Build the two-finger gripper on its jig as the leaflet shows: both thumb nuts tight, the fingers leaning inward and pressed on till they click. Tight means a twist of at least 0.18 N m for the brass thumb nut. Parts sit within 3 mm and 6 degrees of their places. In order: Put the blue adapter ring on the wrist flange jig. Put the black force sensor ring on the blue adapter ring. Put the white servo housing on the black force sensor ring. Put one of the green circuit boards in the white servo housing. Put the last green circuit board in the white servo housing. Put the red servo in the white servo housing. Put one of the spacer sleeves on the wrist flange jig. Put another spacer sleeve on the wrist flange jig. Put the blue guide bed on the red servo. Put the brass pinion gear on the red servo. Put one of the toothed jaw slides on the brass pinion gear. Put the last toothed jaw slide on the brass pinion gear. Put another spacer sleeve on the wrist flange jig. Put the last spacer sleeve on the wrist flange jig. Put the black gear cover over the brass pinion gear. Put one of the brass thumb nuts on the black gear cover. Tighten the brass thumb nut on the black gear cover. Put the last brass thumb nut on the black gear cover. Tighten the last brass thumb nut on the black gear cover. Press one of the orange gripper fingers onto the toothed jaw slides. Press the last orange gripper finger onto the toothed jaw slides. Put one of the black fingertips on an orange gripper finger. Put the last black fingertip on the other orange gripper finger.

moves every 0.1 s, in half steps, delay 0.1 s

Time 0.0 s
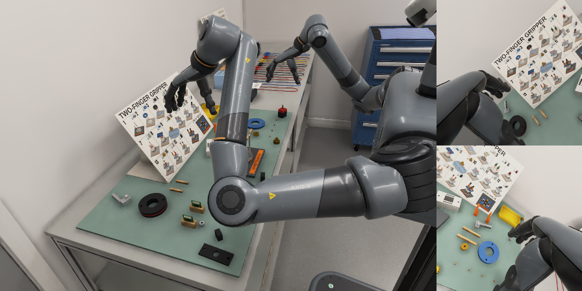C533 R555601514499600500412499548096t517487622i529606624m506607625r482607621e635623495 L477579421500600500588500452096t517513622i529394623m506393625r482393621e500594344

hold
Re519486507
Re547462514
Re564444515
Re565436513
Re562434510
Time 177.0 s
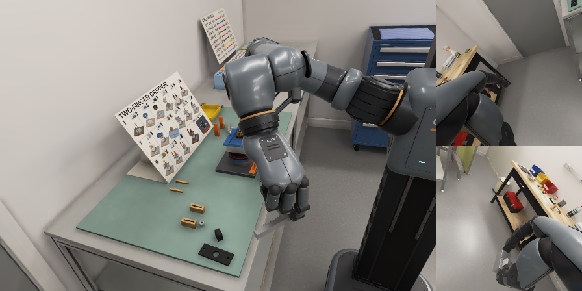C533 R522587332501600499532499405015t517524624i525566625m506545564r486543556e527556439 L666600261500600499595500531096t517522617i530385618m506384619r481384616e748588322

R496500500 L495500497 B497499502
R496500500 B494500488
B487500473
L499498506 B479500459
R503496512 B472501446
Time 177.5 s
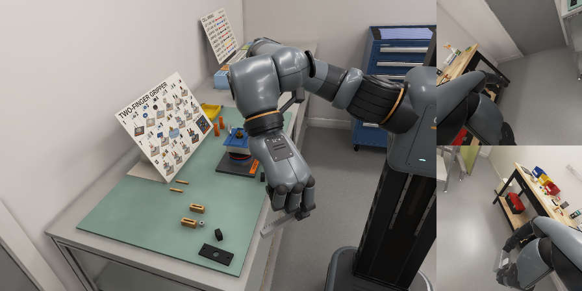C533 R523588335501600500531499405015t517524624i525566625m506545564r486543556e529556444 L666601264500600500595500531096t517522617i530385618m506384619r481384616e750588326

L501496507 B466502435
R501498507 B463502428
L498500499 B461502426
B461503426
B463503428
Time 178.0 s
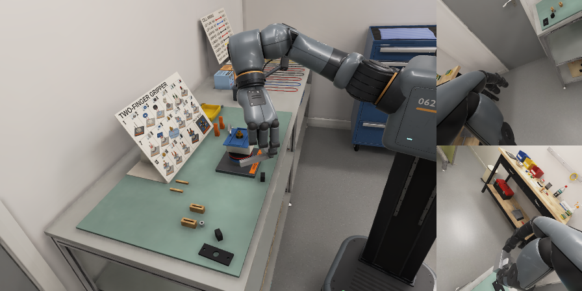C533 R519587384501600499508499400015t517524624i525566625m506545564r486543556e551556487 L642600281500600499600500508096t517522617i530385618m506384619r481384616e738588320

B466502436
R499500497 L501500498 B471502448
B478501460
R499500493 B486501474
L500504496 B494501490
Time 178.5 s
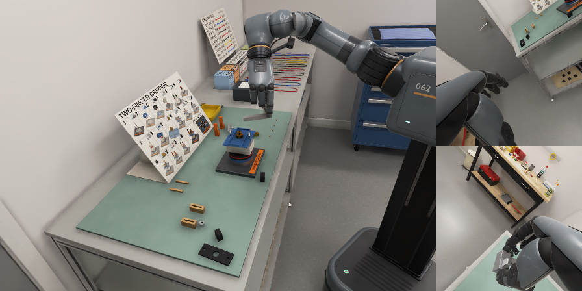C533 R527587428500600498486498401015t517524624i525566625m506545564r486543556e580556521 L623599300500600499599500485096t517522617i530385618m506384619r481384616e725588316

R497502492 L501504494 B502500494
B509500487
B516500472
R495502502 L495500502 B523500459
R494502504 B529499447
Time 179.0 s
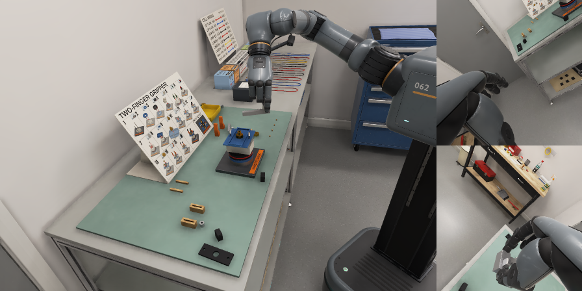C533 R525587434500600499480499402015t517524624i525566625m506545564r486543556e583556525 L614600301499600499598501479096t517522617i530385618m506384619r481384616e716588312

R496502505 L493500501 B533498438
B536498432
L499500502 B540498429
B542497426
B543497423
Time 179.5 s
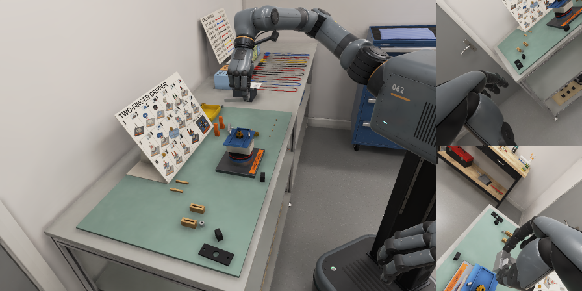C533 R512587459500600499458499409015t517524624i525566625m506545564r486543556e590556534 L567600309499600499590500457096t517522617i530385618m506384619r481384616e670588296

B542497424
L498498504 B540497428
B538498433
B534498441
B529498449
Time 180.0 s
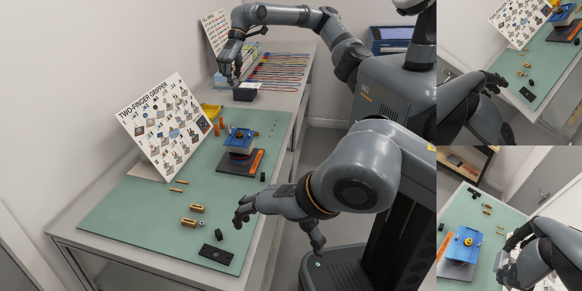C533 R504587495500600499433499426015t517524624i525566625m506545564r486543556e603556543 L512600335499600499573500432096t517522617i530385618m506384619r481384616e602588292

L504500497 B523499458
R503498499 L505498498 B517499471
B511499483
R503496495 L506498496
L504500495
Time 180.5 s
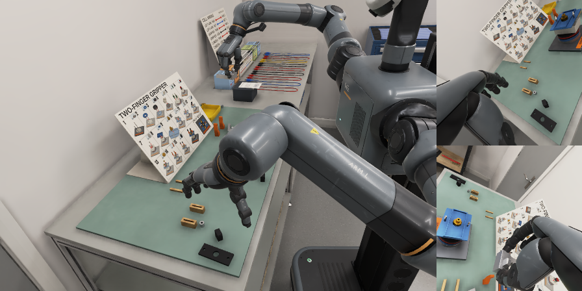C533 R505587510500600499424499435015t517524624i525566625m506545564r486543556e607556545 L492600350499600499564500423096t517522617i530385618m506384619r481384616e581588295

hold
hold
hold
R498502499500498500500 B500500500
R502508487500488500500
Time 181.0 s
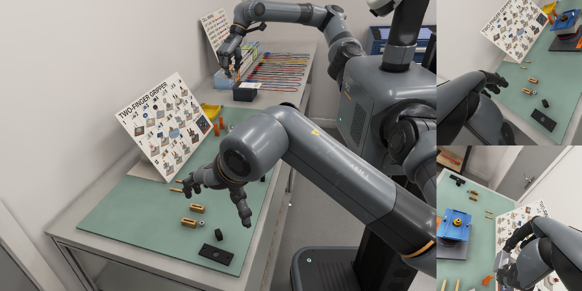C533 R505587509499600499424499435015t517524624i525566625m506545564r486543556e606556545 L493600349499600499565500424096t517522617i530385618m506384619r481384616e581588295

R506518474500474500500
R508526464500456500500
R509532458499444502500
R508536455499438502500
R509538453500434500500
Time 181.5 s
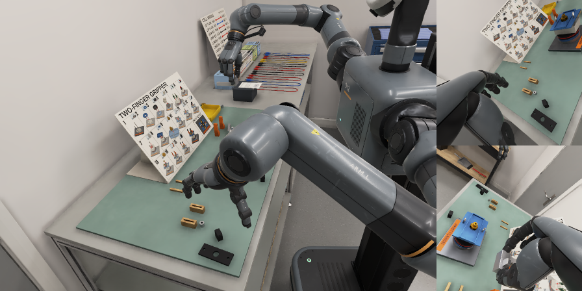C533 R506593501499600499448498415015t517524624i525566625m506545564r486543556e602556545 L493600349499600499565500424096t517522617i530385618m506384619r481384616e581588295

R510536452498432499500
R511536450498432499500
R511536450500434500500
R510536452500434500500e434498486
R510536452497434501500e432498480
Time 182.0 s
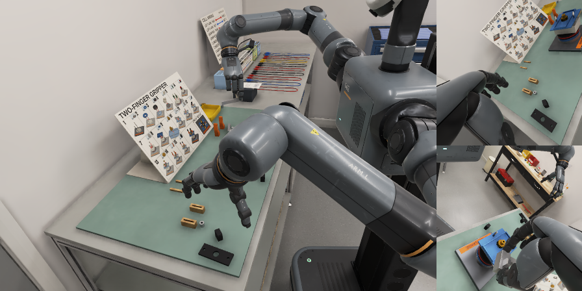C533 R509604487499600498516498401015t517524624i525566625m506545564r486543556e582555542 L493600349499600499565500424096t517522617i530385618m506384619r481384616e581588295

R510536452498434499500
R510538452498434499500t503519495
R507538452498436499500
R508538461500442500500
R506536470500450500500e449510473
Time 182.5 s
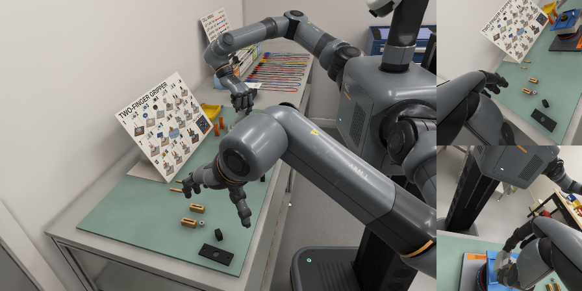C533 R512613475501600497566497425015t516524624i525566625m506545564r486543556e566557537 L493600349499600499565500424096t517522617i530385618m506384619r481384616e581588295

R504536482500470500500e467508482
R503534493500490500500e484508492
R503522499500498500500
hold
hold
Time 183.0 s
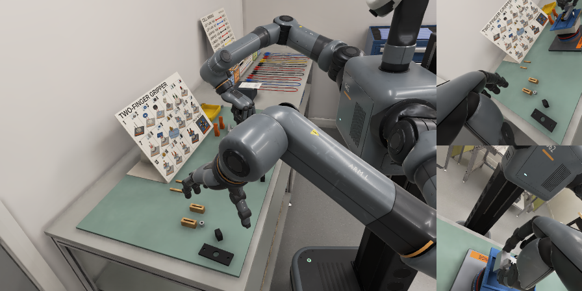C533 R513623470502600497583497444015t516524624i525566625m506545564r486543556e558559532 L493600349499600499565500424096t517522617i530385618m506384619r481384616e581588295

hold
hold
hold
R501502503499498502500
R501504503496496503500
R500508500
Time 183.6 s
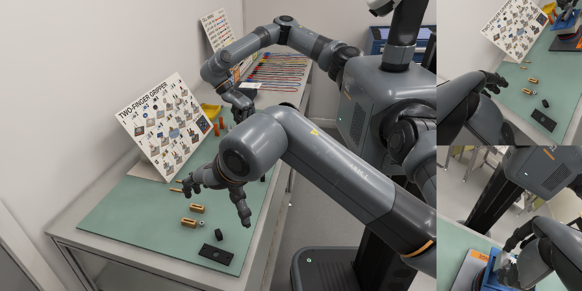C533 R513623471501600497583497445015t516524624i525566625m506545564r486543556e559560533 L493600349499600499565500424096t517522617i530385618m506384619r481384616e581588295

R501510498500498500500
R500508500
hold
R502500501
hold
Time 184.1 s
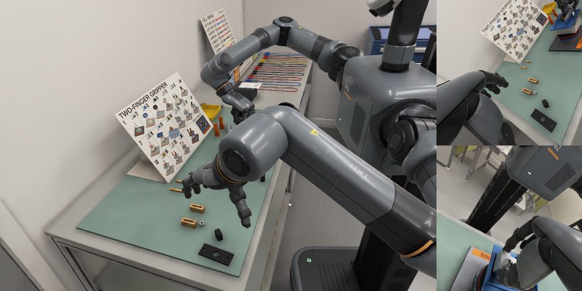C533 R512625471501600496584497446015t516524624i525566625m506545564r486543556e558560533 L493600349499600499565500424096t517522617i530385618m506384619r481384616e581588295

hold
hold
R498500499
R497500501
R499502502499500502500
R499504502
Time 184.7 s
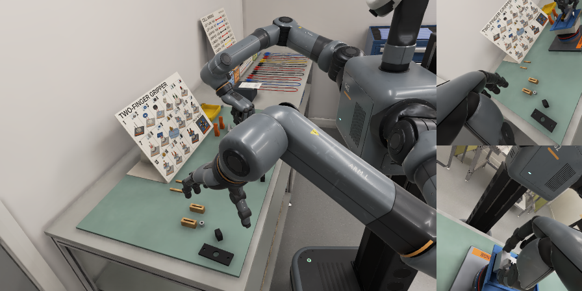C533 R512625471500600496584498446015t516524624i525566625m506545564r486543556e558560533 L493600349499600499565500424096t517522617i530385618m506384619r481384616e581588295

R500506500
R500508500
R500508500
R500506500
hold
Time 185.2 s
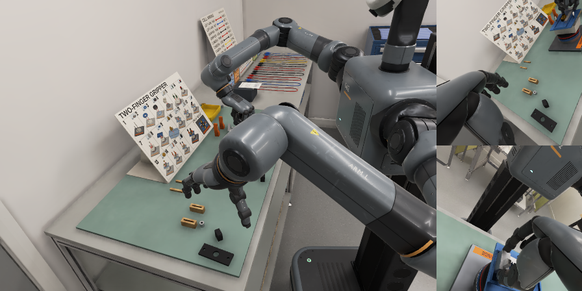C533 R512627471500600496584498446015t516524624i525566625m506545564r486543556e558561533 L493600349499600499565500424096t517522617i530385618m506384619r481384616e581588295

hold
hold
Rt503510498i499491498
Rt499500500i500499500
Rt500499500i500501500
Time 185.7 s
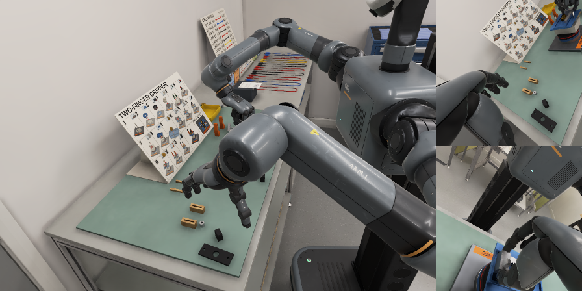C533 R512627471500600496584498446016t516524624i525567625m506545564r486543556e558561533 L493600349499600499565500424096t517522617i530385618m506384619r481384616e581588295

Rt500499500i500501500
Rt500498500i500502500
Rt500498500i500502500
Rt501496500i501505500m500499504r500499504
Rt501497500m500498507r500498506
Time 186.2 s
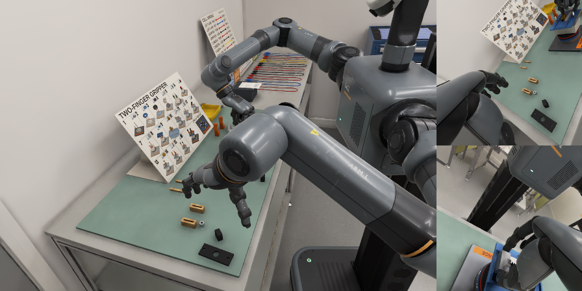C533 R512627471500600496584498446020t515521624i526570625m506545564r486542556e558561533 L493600349499600499565500424096t517522617i530385618m506384619r481384616e581588295

Rt501498500m500498507r500498507
Rm500500506r500499505
R500490500m500501504r500500504
R500472500m500501503
R500462500t500501500r500500502
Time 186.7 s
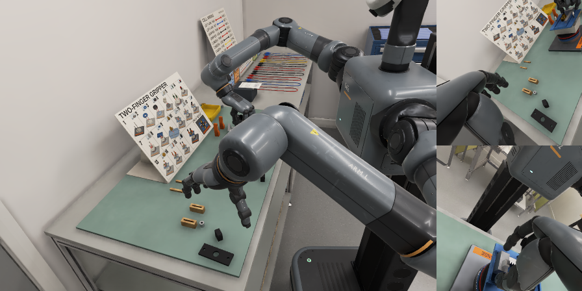C533 R512624471500600496584498446024t517518624i526574625m506544574r487540566e558560533 L493600349499600499565500424096t517522617i530385618m506384619r481384616e581588295

R500462500
R500472500
hold
R500498500
hold
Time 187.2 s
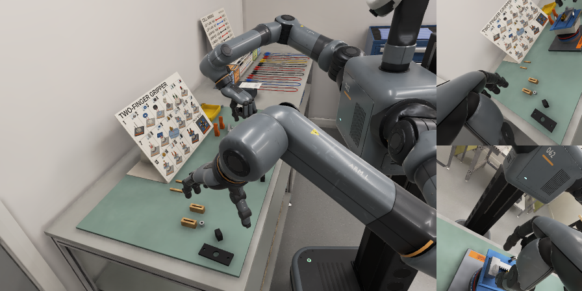C533 R512618471500600496584498446023t517519624i526574625m506544575r487540567e559559533 L493600349499600499565500424096t517522617i530385618m506384619r481384616e581588295

hold
Rt500499500i500502500m500500501
Rt500492501i501510502m500501512
Rt500481501i502519501m500511532
Rt500475499i503526498m500539545
Rt500477497m500559534
Ri501511497m500543515
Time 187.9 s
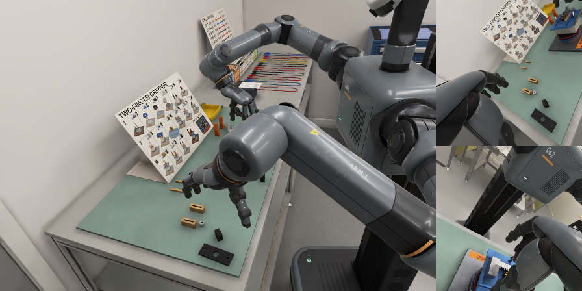C533 R512618471500600496584498446069t517498624i528598625m506568618r487540567e559559533 L493600349499600499565500424096t517522617i530385618m506384619r481384616e581588295

Ri501505499m500524501
Rm500510499
hold
Rm500503500
hold
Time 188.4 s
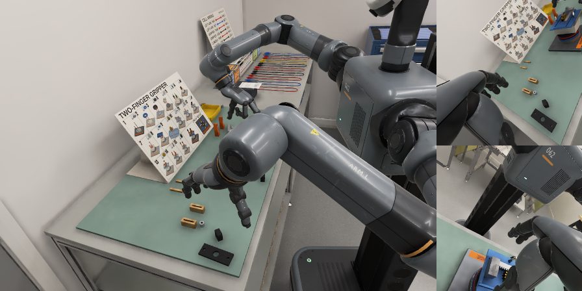C533 R512618471500600496584498446096t516488622i529606623m506607624r487540567e559559533 L493600349499600499565500424096t517522617i530385618m506384619r481384616e581588295

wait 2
R501490516500508500500t500504501i499491501m500494500
R502480537500516500500t500510501i499485501m500488500
R505488554499524497500t500513501i499487500m500488500e544490524
R506504565499532497500t500514500i499489500m500488500
R504512569501534498500t500513500i499488500m500488500
